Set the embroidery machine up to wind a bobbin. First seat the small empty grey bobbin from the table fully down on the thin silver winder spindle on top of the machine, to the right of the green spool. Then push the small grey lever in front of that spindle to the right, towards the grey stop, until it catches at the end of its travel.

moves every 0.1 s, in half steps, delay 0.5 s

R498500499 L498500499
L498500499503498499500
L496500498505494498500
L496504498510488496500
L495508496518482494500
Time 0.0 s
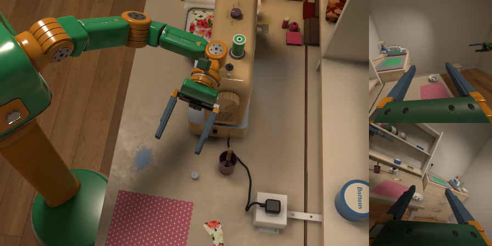C564 R369727286594507468472464411080e339733348 L490718343464507407407492535080e464711415

L496514494522478494500
L497522492524476495493
L499534491524474495500
L502542490523472497492
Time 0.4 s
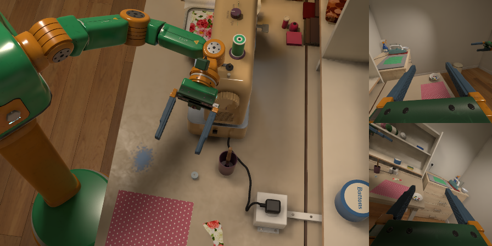C564 R369727286594507468472464411080e339733348 L490719343467510406406492532080e463710416

L503550493522472498500
L502558494522472500493
L503566499519470501500
L503574503519470501495
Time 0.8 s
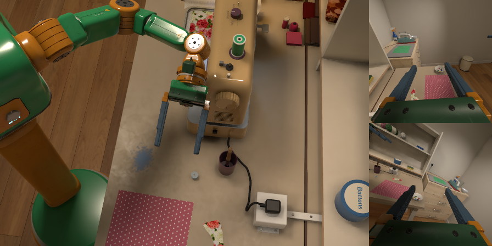C564 R369727286594507468472464411080e339733348 L490723342484527405401492514073e457709423

L504580510519470501500e487494510
L506586516519468501500e485506505
L505590524518466503500e478518502
L504594532516466502500e464536494
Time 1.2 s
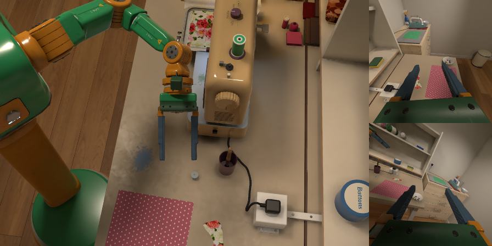C564 R369727286594507468472464411080e339733348 L491736341507543410401492488059e450708429

L505596539514466502500
L504598547514468502500
L502598553514468504500
L502596557512470503500
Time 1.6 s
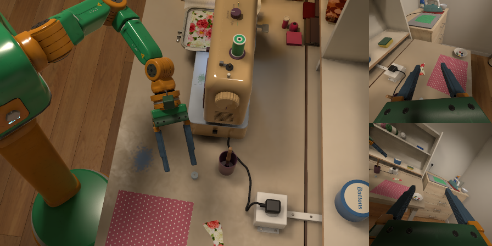C564 R369727286594507468472464411080e339733348 L492752343524553419406493468054e447708430

L500590556510472502500
L500582556508474501500
L499568549508480501500
L501546535506486500500
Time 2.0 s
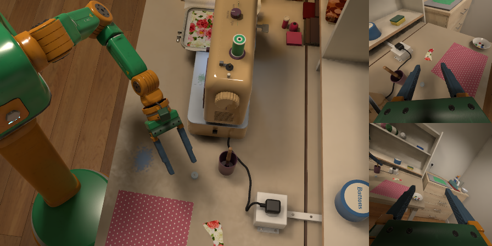C564 R369727286594507468472464411080e339733348 L492775353543561434418496443054e434720426

L501526520504492500500
L501512509
L501504503502498501500
L500500500
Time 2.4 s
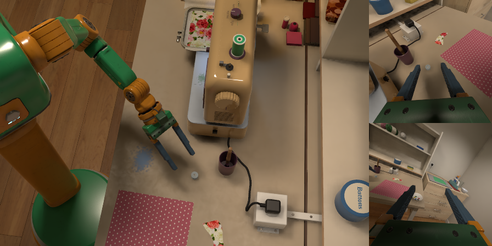C564 R369727286594507468472464411080e339733348 L492791363552565444428498430054e428724423

hold
L500500500500500500494
L505506493
L516516483500500500489
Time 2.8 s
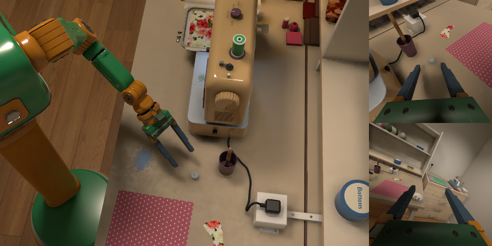C564 R369727286594507468472464411080e339733348 L492795367555566448432500427054e426726421

L527526470
L533534462
L529534467
L520530478
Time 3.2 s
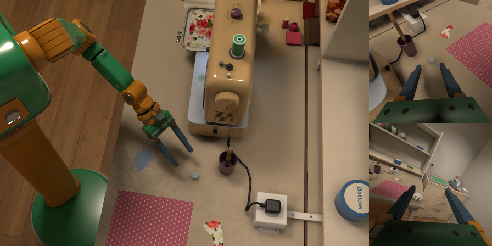C564 R369727286594507468472464411080e339733348 L492795367555566449432500427048e426726421

L512526486
L508524492500500500497
L505516498
hold
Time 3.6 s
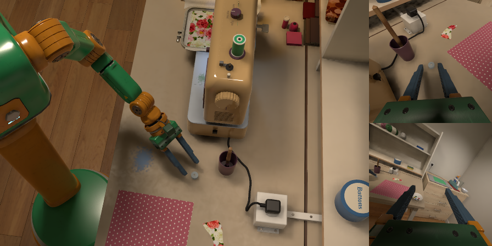C564 R369727286594507468472464411080e339733348 L498801360555566449432500427038e432730415

hold
hold
L498504499
L500506500
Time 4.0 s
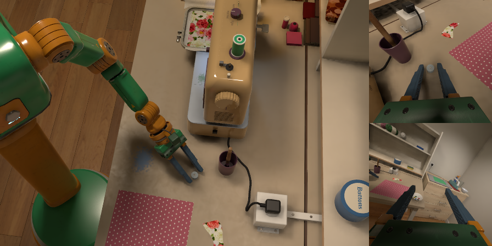C564 R369727286594507468472464411080e339733348 L501807357555565448432500427035e440731410

hold
L500506500
hold
hold
L500504500502500501493
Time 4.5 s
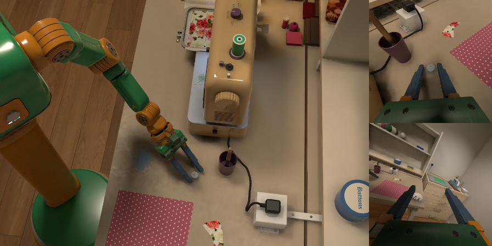C564 R369727286594507468472464411080e339733348 L501807357555565449432500427035e441731410

L500500500
L501500503502500501471
R502500501
hold
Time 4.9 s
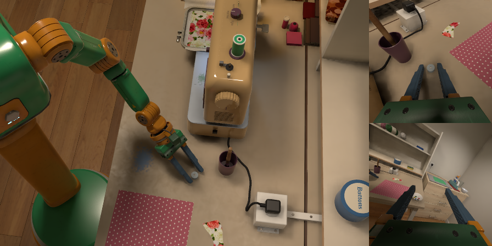C564 R369727286594507468472464411080e339733348 L501807357556565448432500427035e442730410

hold
L500494496499500502500
L499478491499502502500
L497454486497504503500
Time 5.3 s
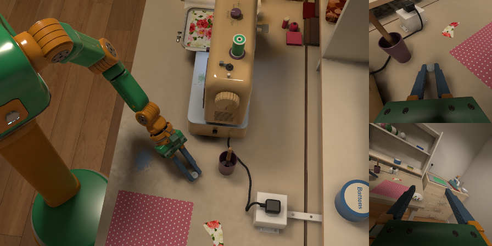C564 R369727286594507468472464411080e339733348 L501807357555566449432500427020e440731410

L499430482497506503500e466498519
L499410480e470494520
L499400482497504501500e475492520
L498394484e483490519
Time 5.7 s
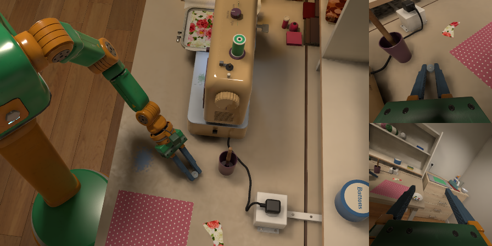C564 R369727286594507468472464411080e339733348 L501807357555566449432500427019e440731410

L499394487496502500500e494490519
L499396491
L500394496497500501500
L499394502497500501500
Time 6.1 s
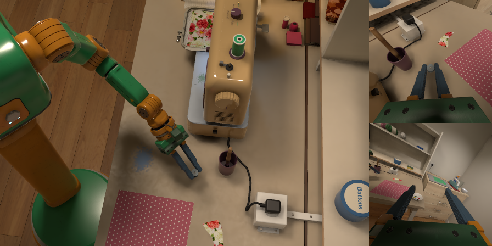C564 R369727286594507468472464411080e339733348 L501793354552567446430497429019e433731413

L501394509497498501500
L501398518498498499500
L505400526498498499500
L506406537501496498500
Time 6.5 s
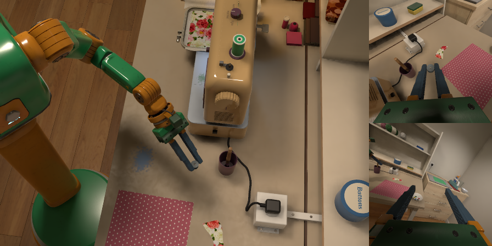C564 R369727286594507468472464411080e339733348 L501771352550567445429496430019e431729417

L507410551501494498500
L508422564501494498500
L512434576501494498500
L514448586501494498500
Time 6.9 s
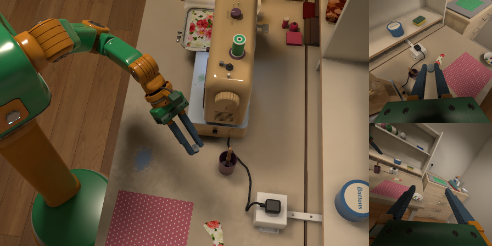C564 R369727286594507468472464411080e339733348 L501746356551567445430495429019e438723422

L517464596502492496500
L517478600503492497500
L518490603503492497500
L518500598503494497500
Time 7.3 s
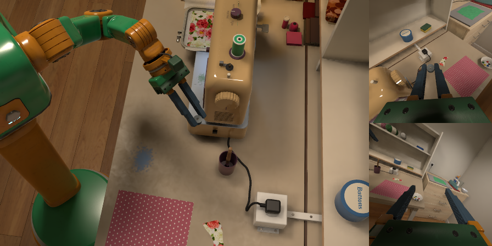C564 R369727286594507468472464411080e339733348 L503729366553566447433495426019e440719426

L516508591503494497500
L514510577
L510510554504496500500
L507506529
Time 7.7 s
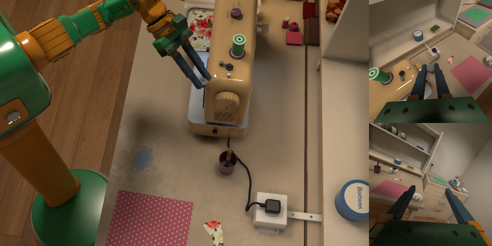C564 R369727286594507468472464411080e339733348 L506721387557566450436497423019e438716429

L504502510
hold
hold
hold
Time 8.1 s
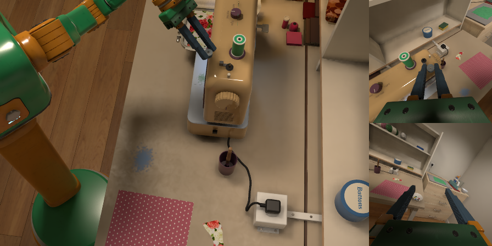C564 R369727286594507468472464411080e339733348 L509722406559565452438499421019e435715430

hold
L499500497
hold
hold
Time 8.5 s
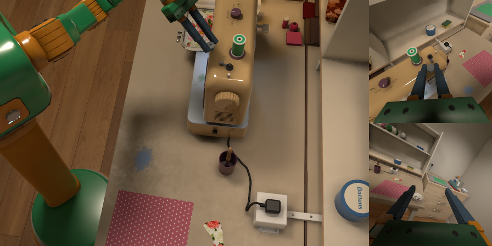C564 R369727286594507468472464411080e339733348 L510722411560566454439500421019e435714431

hold
hold
L498500495
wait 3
L508500490
L520500484
L534500475
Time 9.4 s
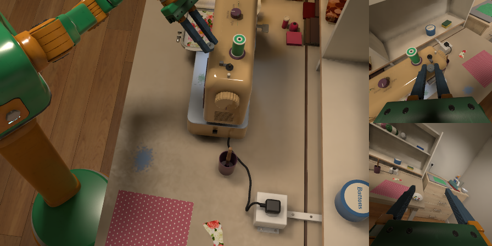C564 R369727286594507468472464411080e339733348 L510723410560566454439500421019e435714431

L544502466
L544504466499498497500
L536504471
L521508481
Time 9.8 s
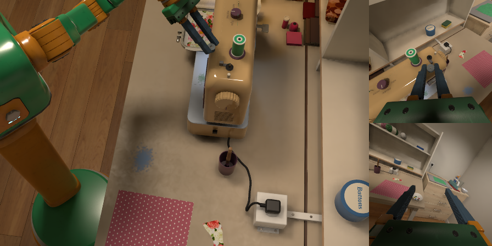C564 R369727286594507468472464411080e339733348 L512723409559566454439500421019e437714431

L509510489
L502506494
hold
hold
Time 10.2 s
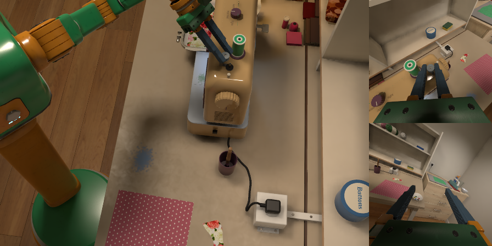C564 R369727286594507468472464411080e339733348 L521724403560566454439500420019e443712429

hold
hold
hold
hold
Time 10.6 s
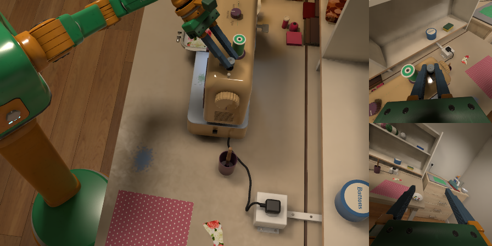C564 R369727286594507468472464411080e339733348 L522725401560565454440500420019e443713429

L500502500
L499504502
L500506500
L499508497
L499508497
L498508499
L498510499
hold
